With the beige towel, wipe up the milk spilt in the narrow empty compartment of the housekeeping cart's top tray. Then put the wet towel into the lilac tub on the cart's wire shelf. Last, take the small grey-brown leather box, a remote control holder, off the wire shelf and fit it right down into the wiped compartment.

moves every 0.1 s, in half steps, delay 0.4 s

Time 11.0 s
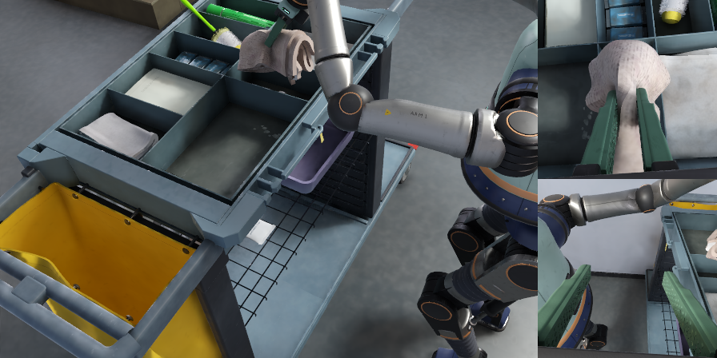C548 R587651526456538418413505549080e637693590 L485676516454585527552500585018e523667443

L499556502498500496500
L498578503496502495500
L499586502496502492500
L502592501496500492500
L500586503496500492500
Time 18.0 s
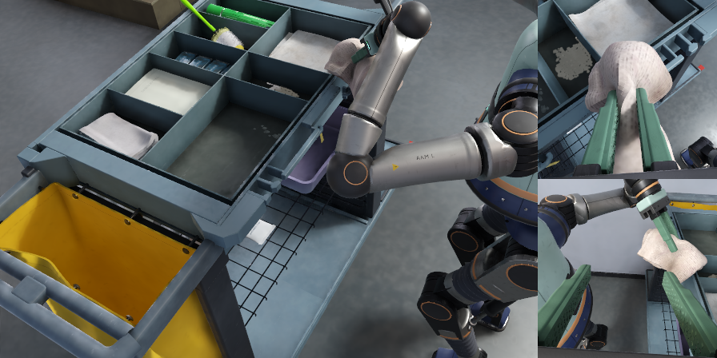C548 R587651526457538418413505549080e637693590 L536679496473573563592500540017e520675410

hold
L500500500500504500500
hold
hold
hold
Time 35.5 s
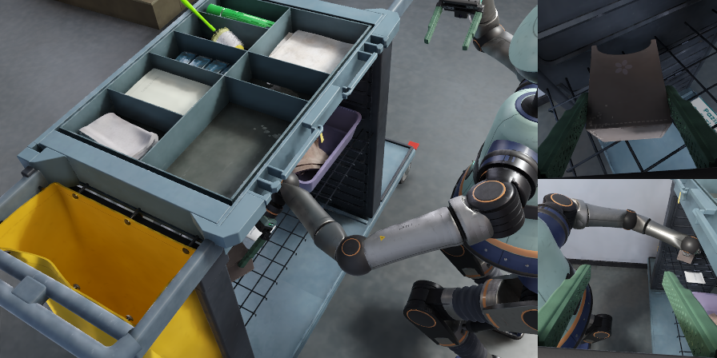C548 R587697526456538418413505549080e637740590 L448790448436563456442500582079e524746413

L530498500500464500500e499490552
L529502501500466500500e502488548
L526508502499472502500e502488541
L518514499499480502500e503492530
L510522500500490500500e503500522
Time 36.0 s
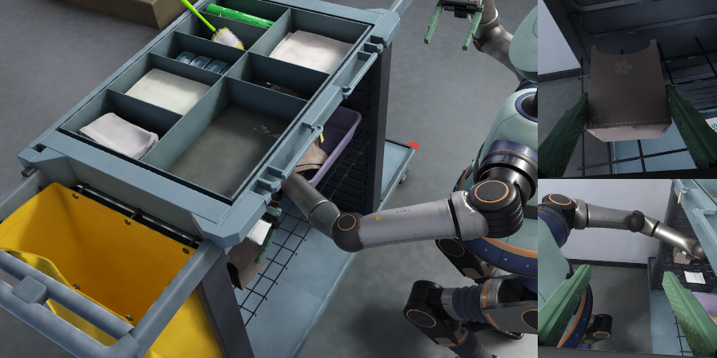C548 R587697526456538418413505549080e637740590 L455790448454563438420500560079e523742426

L502524501e503500517
hold
L500502500502500501500
hold
hold
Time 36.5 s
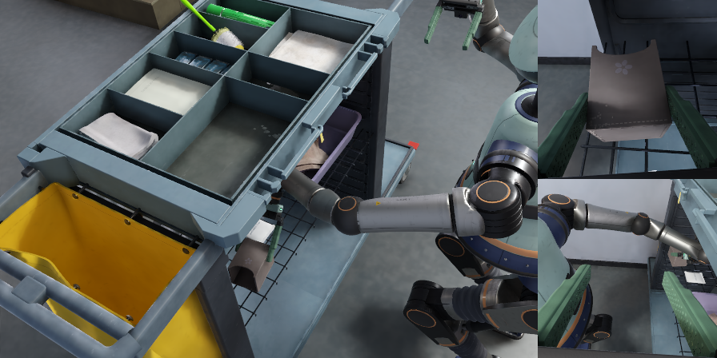C548 R587697526457538418413505549080e637740590 L461794448469563429409500540079e523740436

L500500500498500499510
hold
L500492503500500500500
L505472511e494476501
L505454516502502501500e490460497
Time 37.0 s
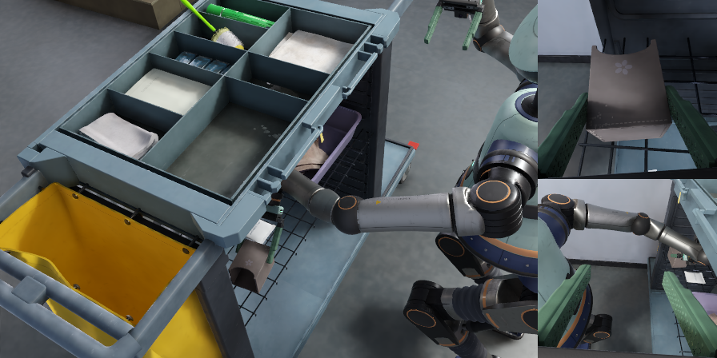C548 R587697526456538418413505549080e638740590 L461795448469563429408500540079e523740436

L504450515503510500500e487456481
L500460507503518500500
L493480500506528499500
L489496495507534500500
L489502492507534500500
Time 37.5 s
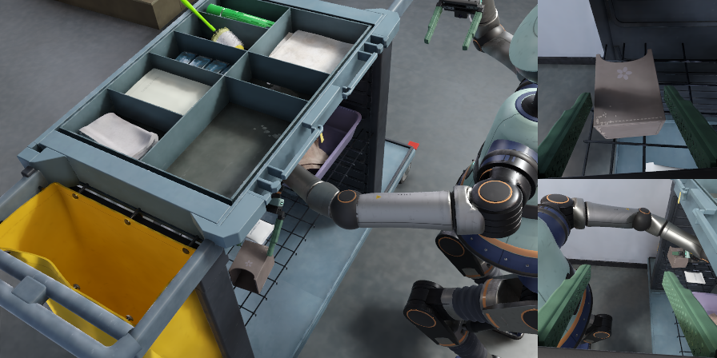C548 R587698526456538418413505549080e638740590 L462788451467564430409499542080e522735436

L488502493507536500500
L489500495510536500500
L489500495510534500500
L489500495507534500500
L491500496507536500500
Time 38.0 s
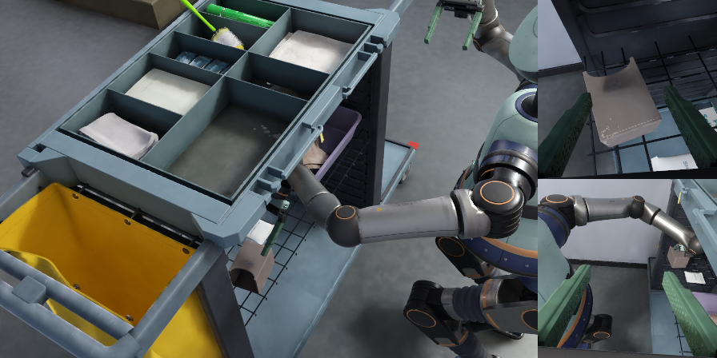C548 R587697526456538418413505549080e637740590 L460784450449567446425496566080e520729421

L492500494507536500500
L492500494507536500500
L491502496508536499500
L492500497510536500500
L494500495509536502500
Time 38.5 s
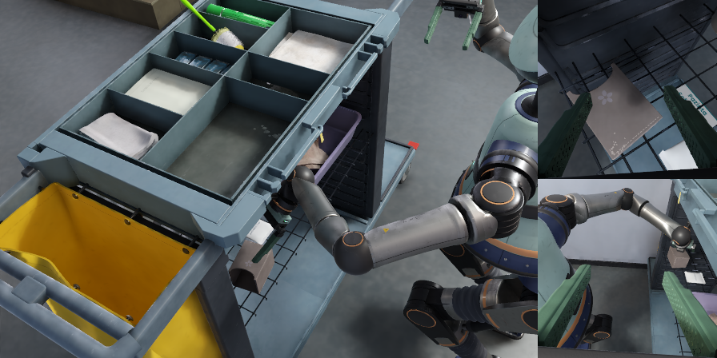C548 R587697526456538418413505549080e637740590 L457784449434570471451489587080e522727403

L494500495507536500500
L494500495507534500500
L496500495509536502500
L496500495508536499500
L496500495508536499500
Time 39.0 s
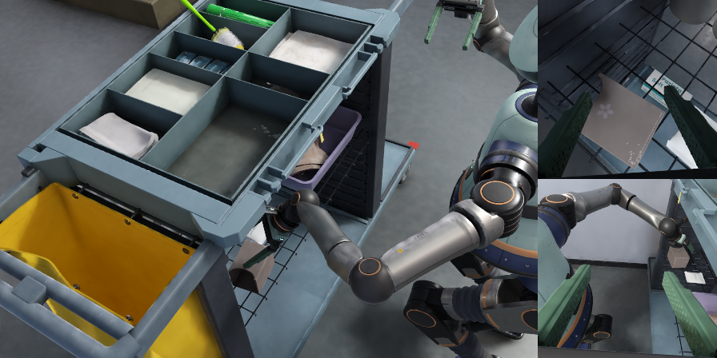C548 R587697526456538418413505549080e637740590 L455784447429570500483482597080e529726386

L496498495507536500500
L498500493507536500500
L499498494509536502500
L500498493509536502500
L504498491506534502500
